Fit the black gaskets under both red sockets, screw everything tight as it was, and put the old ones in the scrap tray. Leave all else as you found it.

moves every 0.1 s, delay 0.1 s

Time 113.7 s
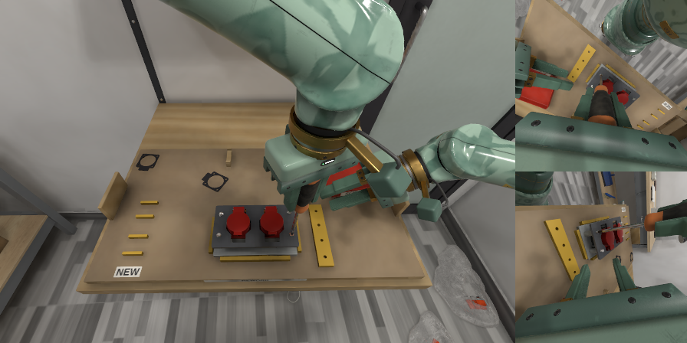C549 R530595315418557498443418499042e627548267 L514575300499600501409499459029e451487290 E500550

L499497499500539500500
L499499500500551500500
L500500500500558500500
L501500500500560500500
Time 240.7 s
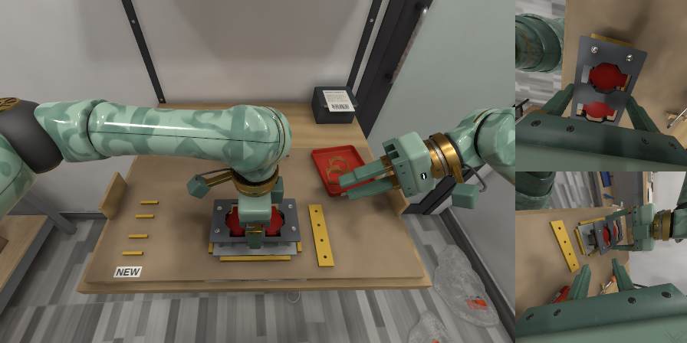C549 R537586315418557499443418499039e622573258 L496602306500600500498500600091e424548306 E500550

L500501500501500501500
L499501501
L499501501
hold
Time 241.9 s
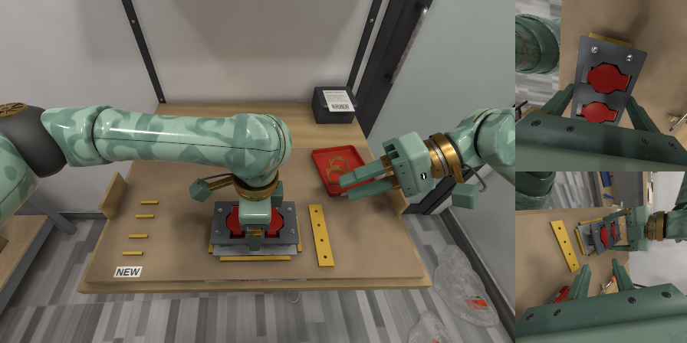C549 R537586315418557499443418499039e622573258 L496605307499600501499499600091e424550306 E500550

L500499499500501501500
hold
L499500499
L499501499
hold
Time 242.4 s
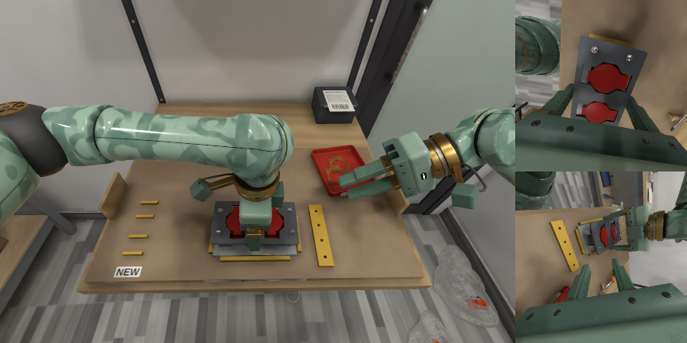C549 R537586315418557499443418499039e622573258 L496605307498600501500499600091e424550306 E500550

L500501500
hold
L500502499
L500502499500501500500
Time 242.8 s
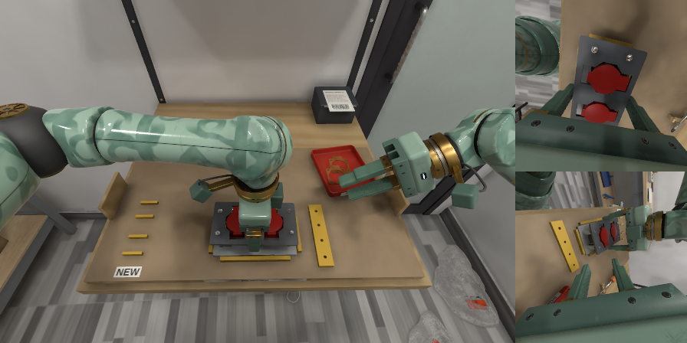C549 R537586315418557499443418499039e622573258 L496606307498600501500499600091e424550306 E500550

hold
hold
hold
L500501500500499500500
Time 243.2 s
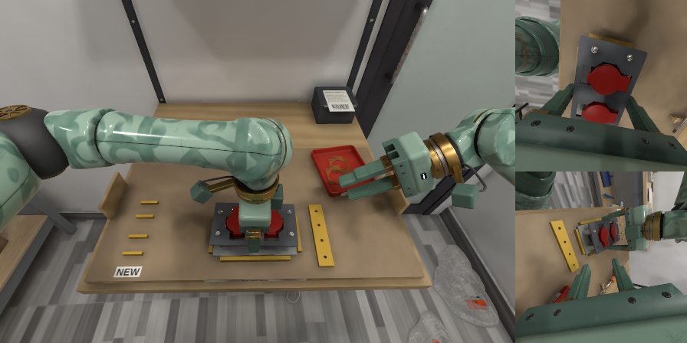C549 R537586315418557499443418499039e622573258 L496607307498600501500499600091e424551306 E500550

L500502500
L500503499
L500502499500499499500
hold
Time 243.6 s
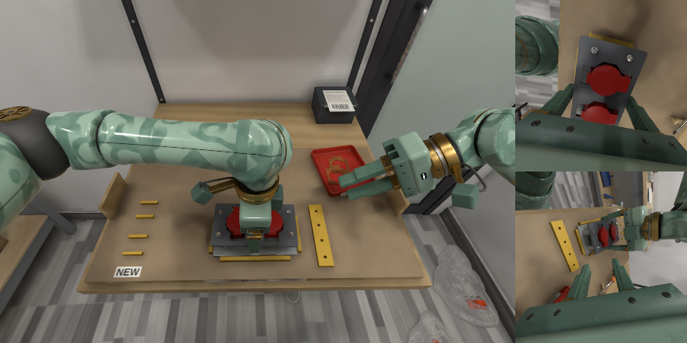C549 R537586315418557499443418499039e622573258 L496608307498600501499499600091e424552306 E500550

R499500501500500500506 L499500500500500500515
R492499508
R484499516500500500514 L500498500
R475500526501498498500 L500491500
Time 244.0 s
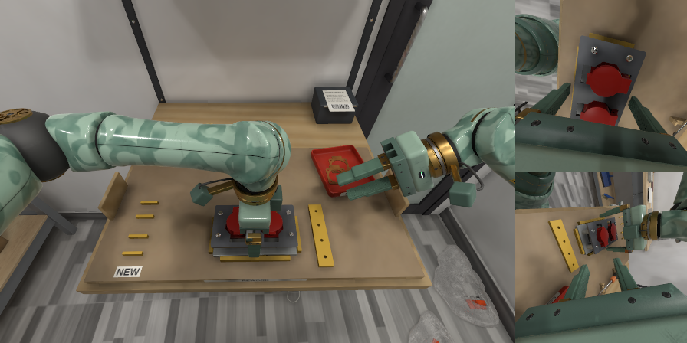C549 R534586317418557498443418499053e619575263 L496608307499600501499499600106e424551306 E500550

R470501532503495496503 L500483500
R469503534509486491500 L500475500
R470507532515477486500 L500472499
R473510530520470481500 L500474499e500483502
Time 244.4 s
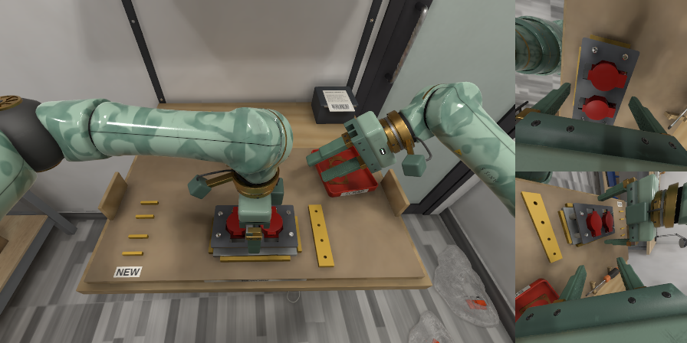C549 R524587328422562493439422488056e608576277 L496602307498600501499499600106e424546307 E500550

R477512529523466478500 L498478500499498499496
R479512529524464478500 L492480503496492497500
R480511529523464478500e444479533 L485479506493484494492
R479510531524464477500 L476473511491476490500
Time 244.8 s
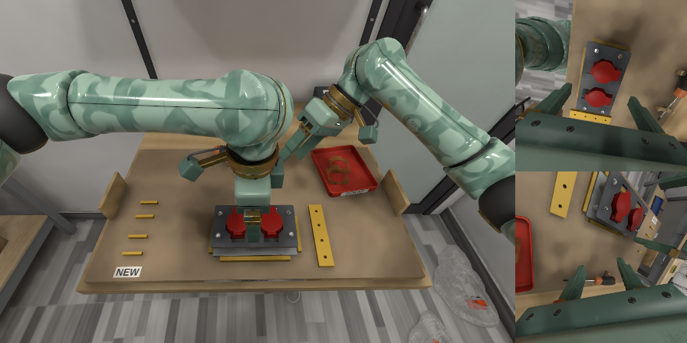C549 R512592342453587485441456432056e580565301 L494591307501600497491503600095e418539306 E500550

R479510531524465477500 L470466513488470487492
R480508531523466478500 L467462515487467485500
R482507529521468480500 L468462516487467485492
R486505523517474484500 L468462516486467486500
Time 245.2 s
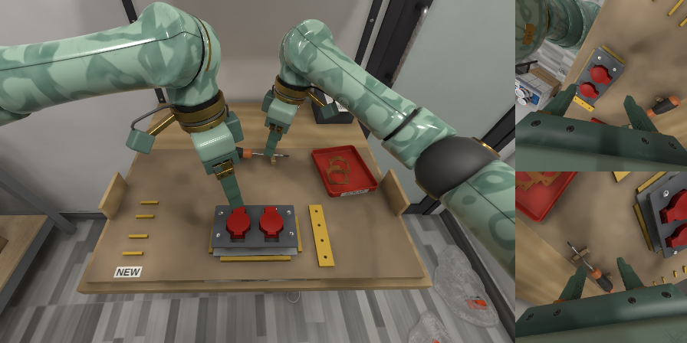C550 R505596354484599498472493404056e563560306 L483578312521597487457521588087e403535300 E500550

R490504517512482489500 L468461517486466486493
R495502509507491494500 L469461518487466486500
R498500503 L468460518487466486492
L468461518487467486500
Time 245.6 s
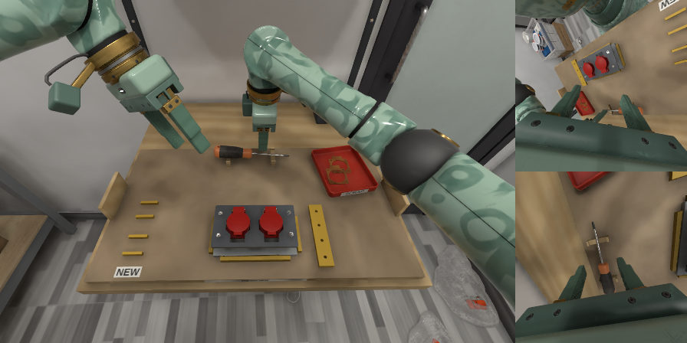C549 R500598361500599513500513401056e552559306 L468560321551585487427551546064e382531285 E500550

L469463519487469486496
L474470516489474489500
L481477511492481492500
L490487506496490496500
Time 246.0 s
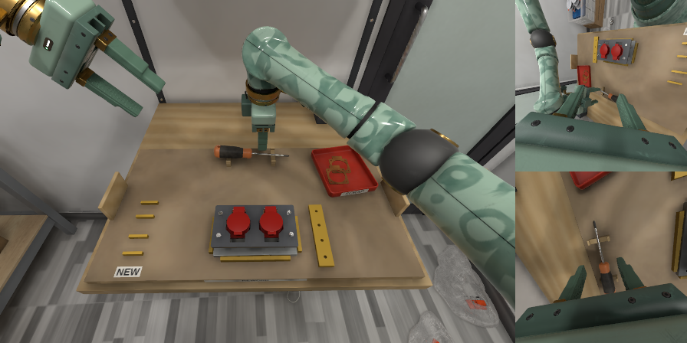C549 R500598361500599514500514401056e552559306 L456546328569573499428569504060e374530275 E500550

hold
hold
hold
hold
